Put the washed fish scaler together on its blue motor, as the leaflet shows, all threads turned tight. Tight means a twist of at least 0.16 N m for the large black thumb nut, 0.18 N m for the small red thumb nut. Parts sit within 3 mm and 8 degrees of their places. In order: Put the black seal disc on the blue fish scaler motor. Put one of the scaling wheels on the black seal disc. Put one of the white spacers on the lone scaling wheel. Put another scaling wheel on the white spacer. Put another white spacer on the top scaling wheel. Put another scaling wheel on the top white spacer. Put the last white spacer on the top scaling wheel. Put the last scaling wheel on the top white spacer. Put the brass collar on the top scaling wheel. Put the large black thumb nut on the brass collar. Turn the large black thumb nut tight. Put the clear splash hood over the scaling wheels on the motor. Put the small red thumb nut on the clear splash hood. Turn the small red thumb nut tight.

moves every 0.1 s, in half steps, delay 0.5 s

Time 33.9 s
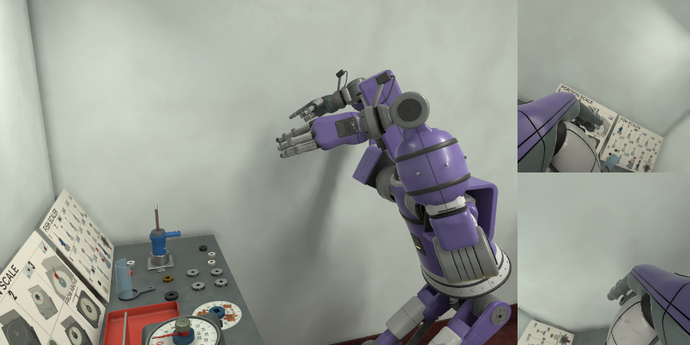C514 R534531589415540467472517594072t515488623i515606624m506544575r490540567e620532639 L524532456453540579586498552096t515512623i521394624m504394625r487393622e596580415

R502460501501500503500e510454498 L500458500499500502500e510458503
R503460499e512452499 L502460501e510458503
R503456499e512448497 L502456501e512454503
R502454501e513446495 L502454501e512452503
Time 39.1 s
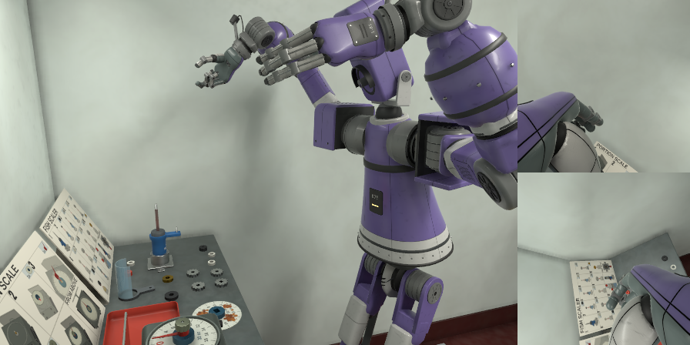C514 R450502541417526451489579560035t516513613i515582614m506544575r490540567e533489605 L511496405431540560565497576096t515512623i521394624m504394625r487393622e602540399

R458618535447534472500t500499499i500501499m500500501r500500501
R468626534447536472500t500500501i500500499m500500501r500500501e475578534
R478628532447536472500t500497500i500503499
R489632528447536472500
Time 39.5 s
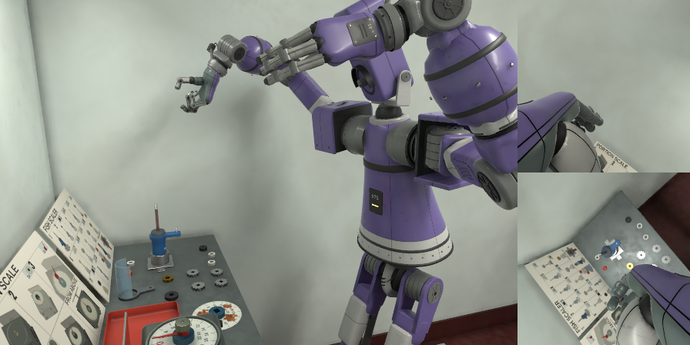C514 R435521547411526463518596522031t516515610i516578610m506543574r490540566e524499607 L511496405431540560565497576096t515512623i521394624m504394625r487393622e602540399

R498628523447536472500
R508630520447538472500t500499499
R516630517447538472500
R524628510445538471500
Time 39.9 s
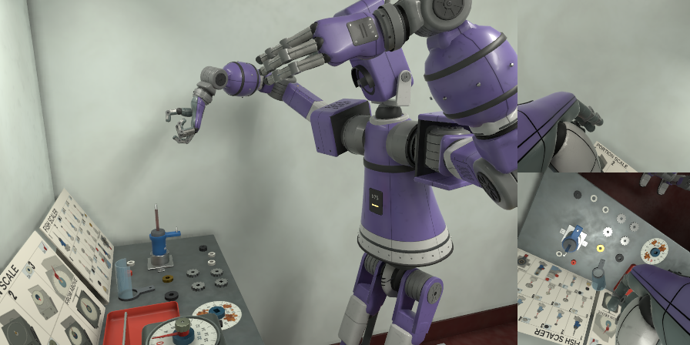C514 R426548555409533476538589476030t516516609i516578610m506543574r490540566e518514614 L511496405431540560565497576096t515512623i521394624m504394625r487393622e602540398

R529618505447538472500
R538614500449538473500
R543608494449538473500
R539582488455534478500e517534511
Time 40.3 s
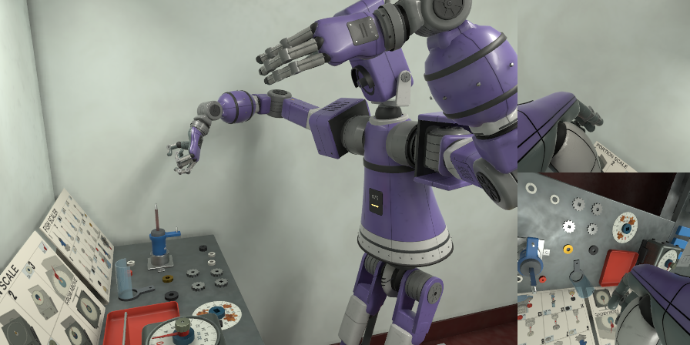C514 R427580561412546487541557429032t516515608i516579609m506544574r490540566e519531621 L511496405431540560565497576096t515512623i521394624m504394625r487393622e602540398

R535566488462530482500
R535562488464528483500
R540566482460532481500
R549570473451538476500
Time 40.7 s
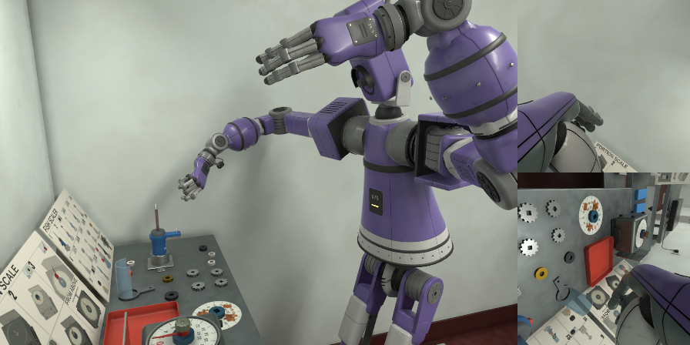C514 R433602561419558490527522406032t516515608i516579609m506544574r490540566e524546626 L511496405431540560565497576096t515512623i521394624m504394625r487393622e602540398

R552562470450542476500
R554556466448544475500
R551544464451544476500
R550540462451544476500
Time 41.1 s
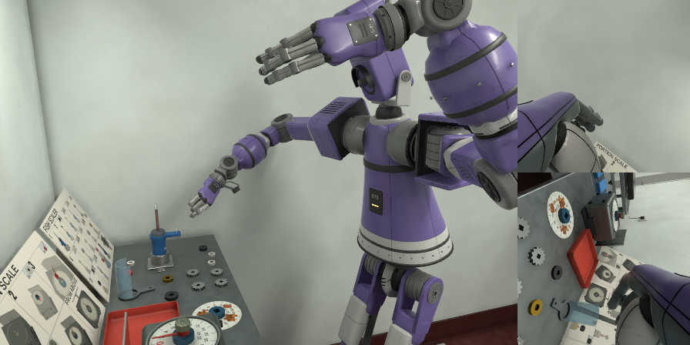C514 R441618559426567490504490401032t516515608i516579609m506544574r490540566e528556627 L511496405431540560565497576096t515512623i521394624m504394625r487393622e602540399

R548530461450544476500
R546522460450544476500
R542514460452544475500
R539510461452546475500
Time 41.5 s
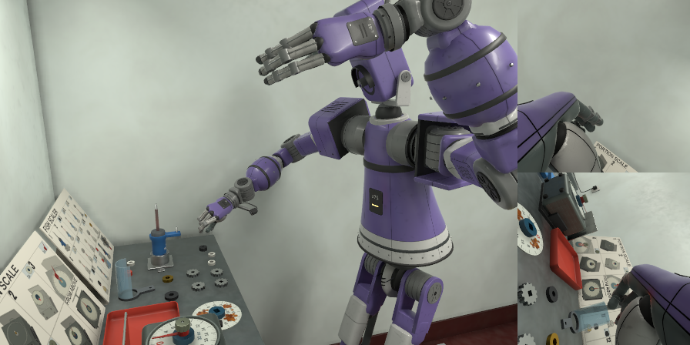C514 R454632551437576485465455418032t516515608i516579609m506544574r490540566e541578627 L511496406431540560565497576096t515512623i521394624m504394625r487393622e602540399

R534502461452546475500e569570431
R532496462451546472500
R528492465453544473500
R527488467454546471500
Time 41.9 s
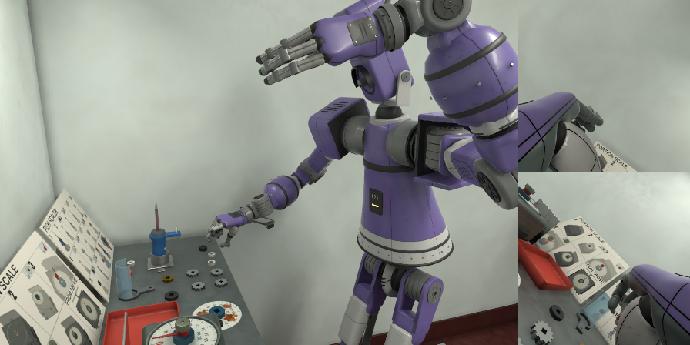C514 R463637543444580477437441450032t516515608i516579609m506544574r490540566e558597617 L511496406431540560565497576096t515512623i521394624m504394625r487393622e602540399

R524482469454544471500
R518480471455544469500e525530421
R513478477455544469500e494520448
R509476482455542469500e474514467
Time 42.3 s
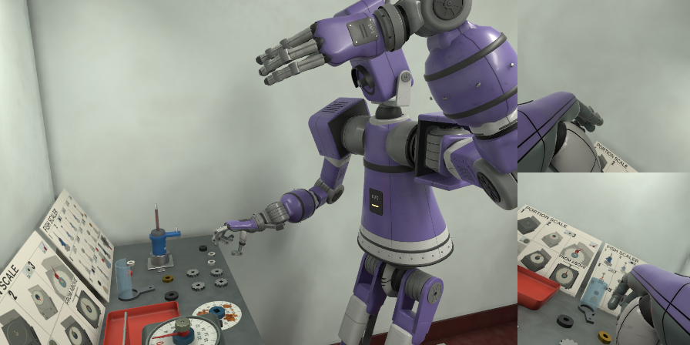C514 R471637535451580466415447497032t516515608i516579609m506544574r490540566e572611601 L511496405431540560565497576096t515512623i521394624m504394625r487393622e602540398

R505482489466532475500e468510483
R501484494477522482500e470504492
R500494500489512490500e483502498
hold
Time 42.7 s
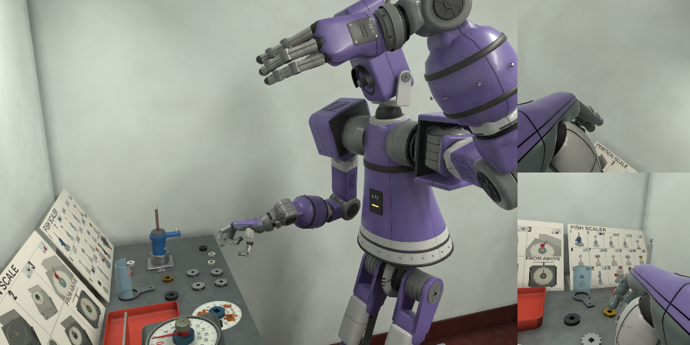C514 R476633528455577454413473540032t516515608i516579609m506544574r490540566e577618585 L511496405431540560565497576096t515512623i521394624m504394625r487393622e602540399

R500502500
R498498499500498500500
hold
hold
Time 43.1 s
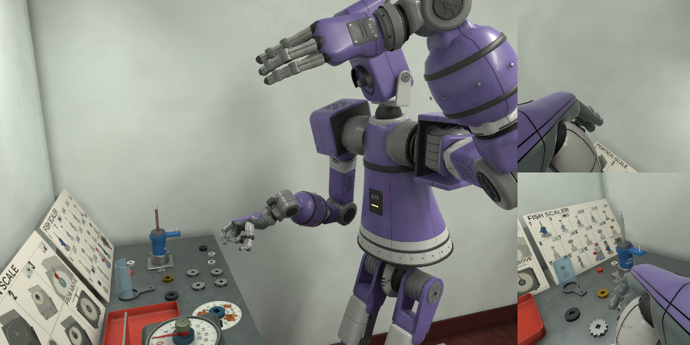C514 R477629525456572446422499562032t516515608i516579609m506544574r490540566e572619583 L511496406431540560565497576096t515512623i521394624m504394625r487393622e602540399

hold
B507498500
B519494500
B533490500
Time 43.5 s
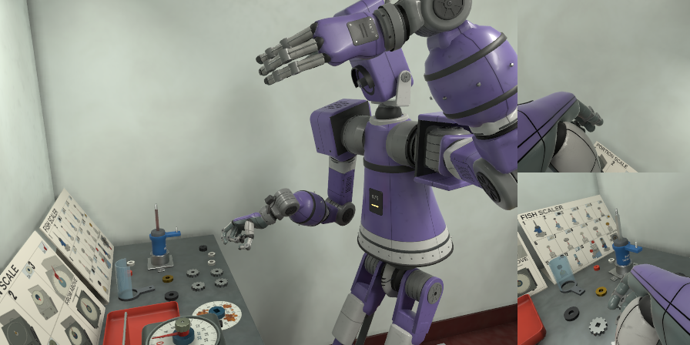C514 R477629525457572446422500562032t516515608i516579609m506544574r490540566e572619583 L511496405431540560565497576096t515512623i521394624m504394625r487393622e602540399

B544486500
B553483501
B558481501
B560481500
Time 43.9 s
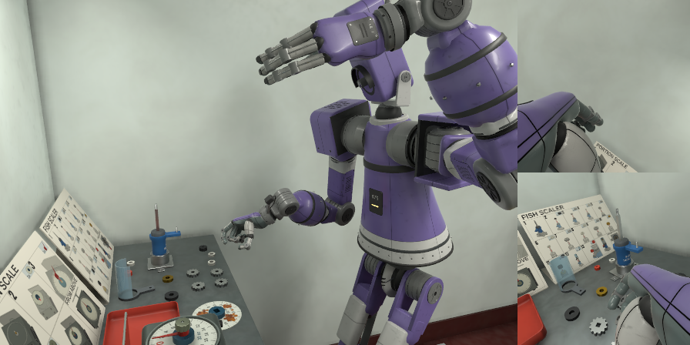C514 R476629525457572446422500562032t516515608i516579609m506544574r490540566e568619582 L511495405431540560565497576096t515512623i521394624m504394625r487393622e598540398

B557482500
B551484500
B544486501
B533490501
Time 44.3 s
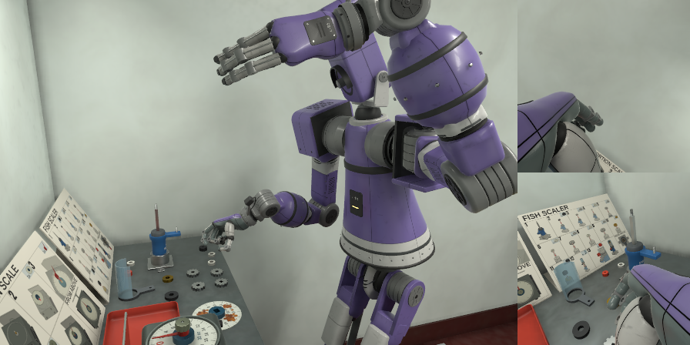C514 R455629521457572446422500562032t516515608i516579609m506544574r490540566e546619578 L490496401431540560564497576096t515512623i521394624m504394625r487393622e577540394

B519494500
hold
hold
hold
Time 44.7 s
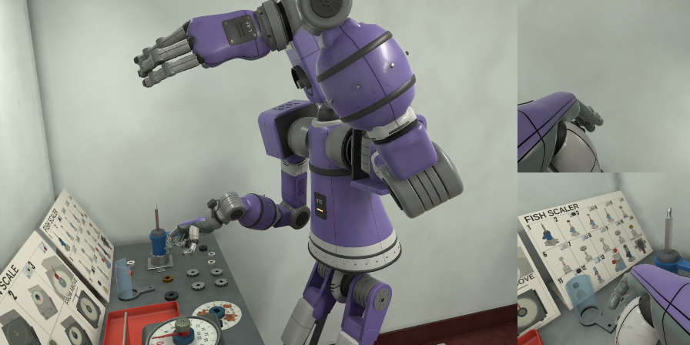C514 R428629516457572446421500562032t516515608i516579609m506544574r490540566e523619574 L462496396431540560565497576096t515512623i521394624m504394625r487393622e553540389

hold
hold
hold
hold
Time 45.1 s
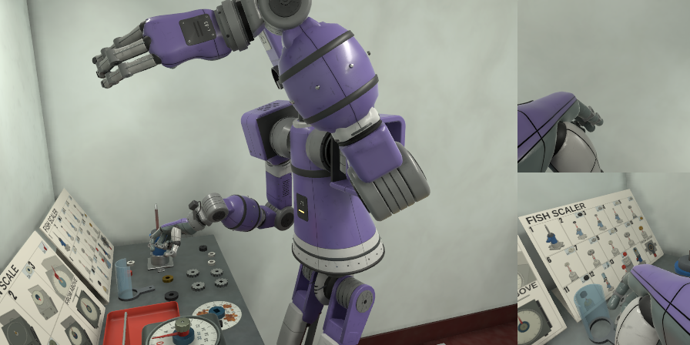C514 R423629515457572446421500562032t516515608i516579609m506544574r490540566e518619573 L457496395431540560565497576096t515512623i521394624m504394625r487393622e548540388

hold
hold
hold
R505522498501500498500
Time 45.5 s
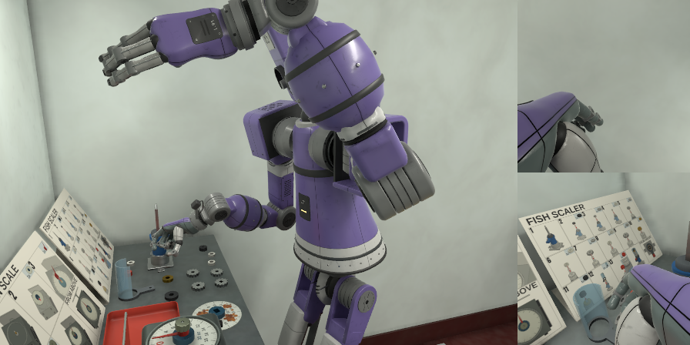C514 R423629515457572446421500562032t516515608i516579609m506544574r490540566e518619573 L458496395431540560564497576096t515512623i521394624m504394625r487393622e548540388

R511546496504502495500
R514568494511502492500e511502490
R518578491517502488500e490500502
R516580490521504484500e479502497
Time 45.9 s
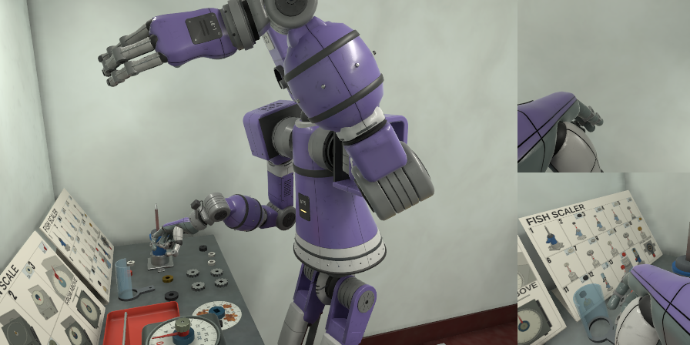C514 R423629515457572446421500562032t516515608i516579609m506544574r490540566e518619573 L458496395431540560564497576096t515512623i521394624m504394625r487393622e548540388

R515578492522504482500e483506481
R512564494516502485500
R508548497509500491500
R504522497
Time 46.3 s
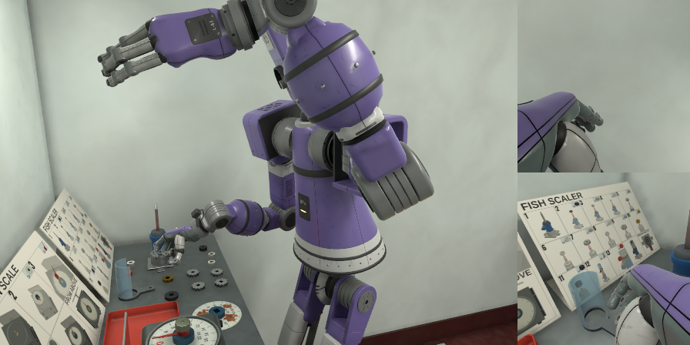C514 R426641514460577450422500563032t516515608i516579609m506544574r490540566e519620572 L458496395431540560564497576096t515512623i521394624m504394625r487393622e548540388

R500506500
hold
hold
R502516501e493498510
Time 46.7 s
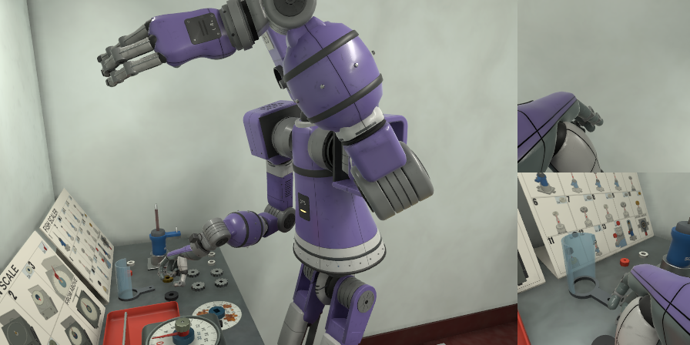C514 R429656513468587462423500564032t516515608i516579609m506544574r490540566e517621568 L458496395431540560564497576096t515512623i521394624m504394625r487393622e548540388

R506532501e494498513
R504534500e500498504
R502524501e503500499
R500510500e501500498
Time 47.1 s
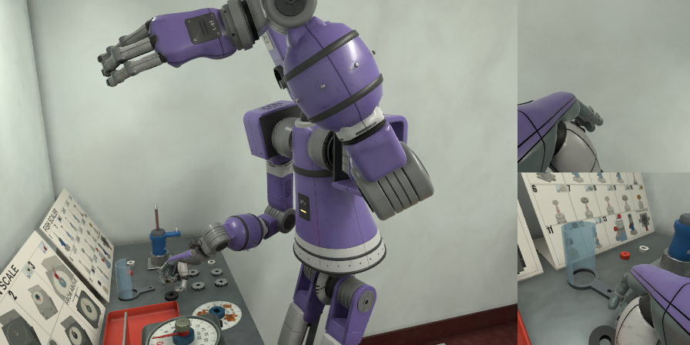C514 R429658513469587462423500564032t516515608i516579609m506544574r490540566e517621568 L458496395431540560564497576096t515512623i521394624m504394625r487393622e548540388

R502506501
hold
hold
hold
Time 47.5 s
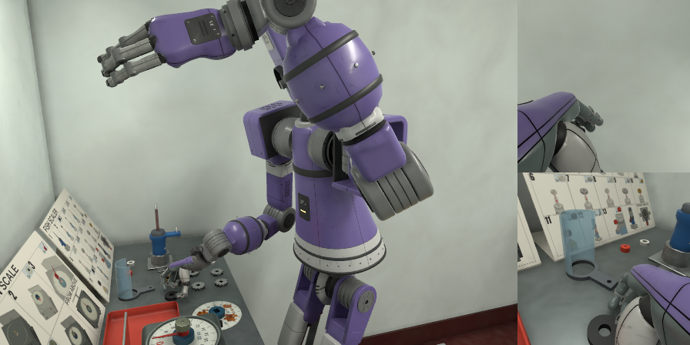C514 R430664513469587462423500564032t516515608i516579609m506544574r490540566e517620570 L458496395431540560564497576096t515512623i521394624m504394625r487393622e548540388

R500502500
R500504500
R500504500
R500504500
R500506500
R500500500
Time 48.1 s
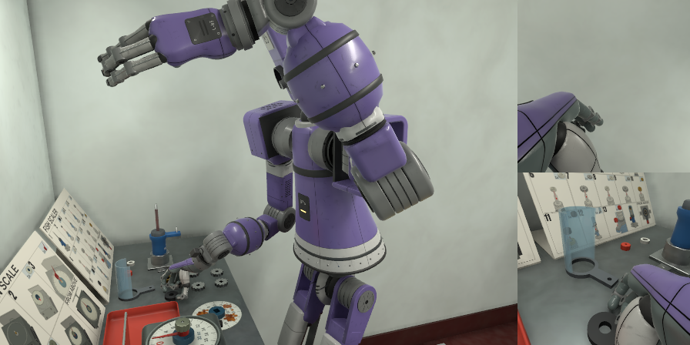C514 R430664513469587462423500564032t516515608i516579609m506544574r490540566e517620569 L458496395431540560564497576096t515512623i521394624m504394625r487393622e548540388

hold
hold
hold
hold
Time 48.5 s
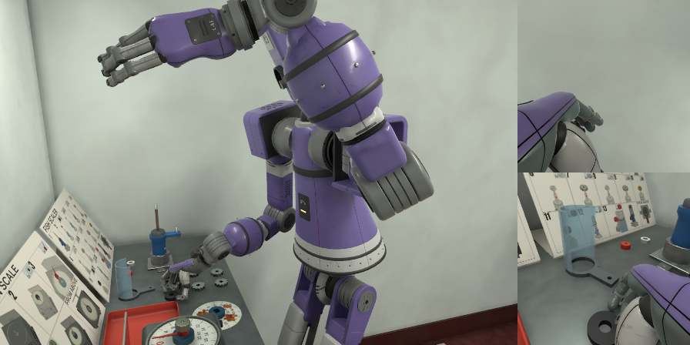C514 R430665513468587462423500564032t516514608i516579609m506544574r490540566e517620569 L458496395431540560564497576096t515512623i521394624m504394625r487393622e548540388

hold
Rt500501499i500500499
Rt501505498i501495498
R500502500
Rt500505499
Rt500504500i500495500
hold
Ri500496500
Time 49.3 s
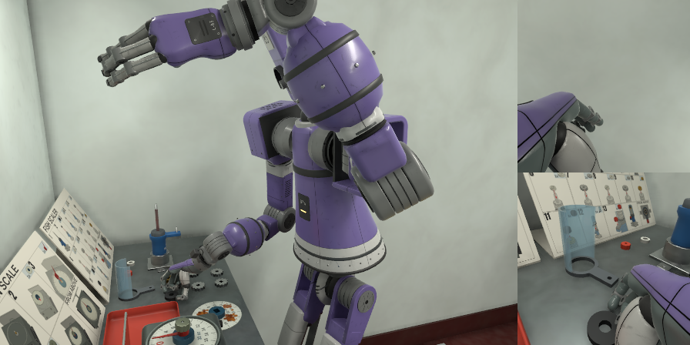C514 R430665513469587462423500564031t516515607i516579608m506544574r490540566e517620569 L458496395431540560564497576096t515512623i521394624m504394625r487393622e548540388

Rt500499500i500499500
Rt500502499i500497499m500500498r500501498
Rt500505498i501495498m500500497r500500497
Rm500500497r500500497
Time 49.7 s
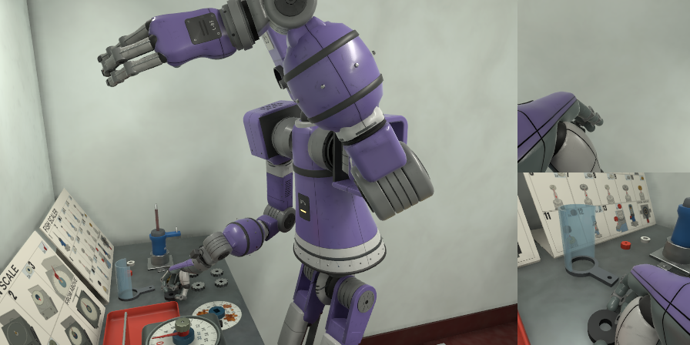C514 R430665513469587462423500564022t516521607i517572608m506544574r490540566e517620569 L458496395431540560564497576096t515512623i521394624m504394625r487393622e548540388

Rt501506499i501493498m500500497r500500497
Rm500500497r500500497
R500502500m500500497r500500497
Rm500500497r500501497
hold
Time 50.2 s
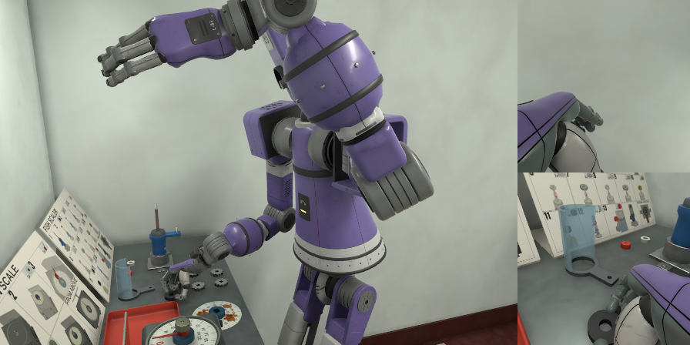C514 R430665513469587462423500564021t516522606i517571607m506544571r490540563e517620569 L458496395431540560564497576096t515512623i521394624m504394625r487393622e548540388

Rm500500497r500501497
hold
Rt499506498m500500497r500501498
hold
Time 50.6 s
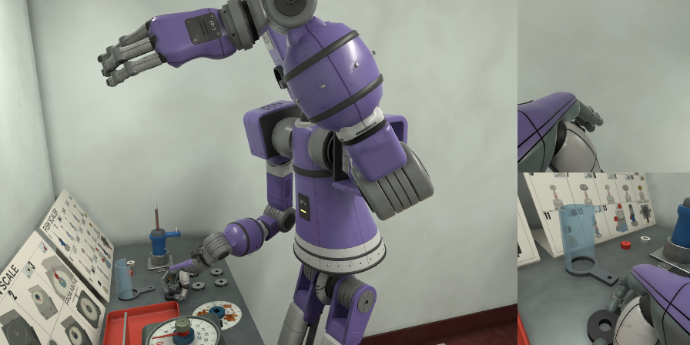C514 R430665513469587462423500564021t517522606i517571607m506544567r490541559e517620569 L458496395431540560564497576096t515512623i521394624m504394625r487393622e548540388

Rm500501499r500501499e486498511
Re460492532
R500502500e441486545
Re434482544
Re435478538
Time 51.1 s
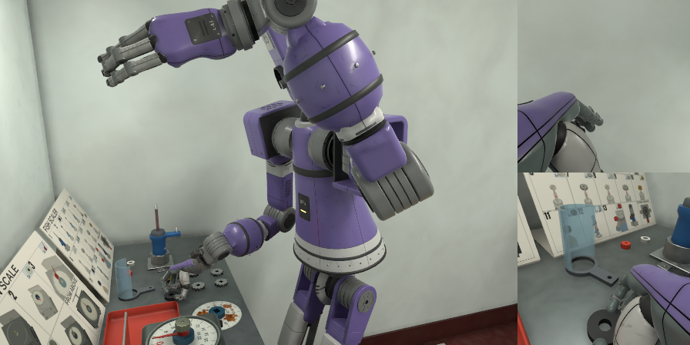C514 R430665513469587462423500564021t517522606i517571607m506544563r490542556e517620569 L458496395431540560564497576096t515512623i521394624m504394625r487393622e548540388

Re435476533
Re452482521
hold
R500502500
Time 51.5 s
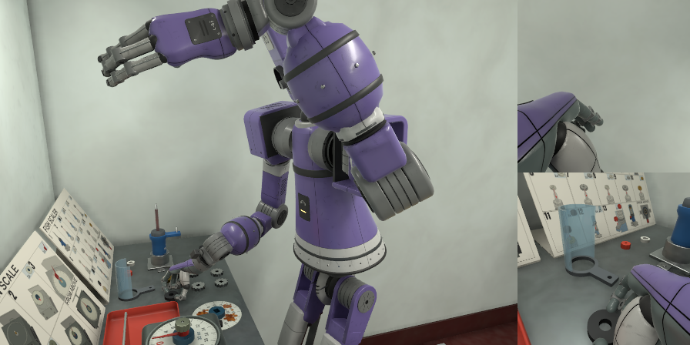C514 R430665513468587462423500564021t517522606i517571607m506545563r490543555e507618577 L458496395431540560564497576096t515512623i521394624m504394625r487393622e548540388

hold
hold
R500488500
R499470502
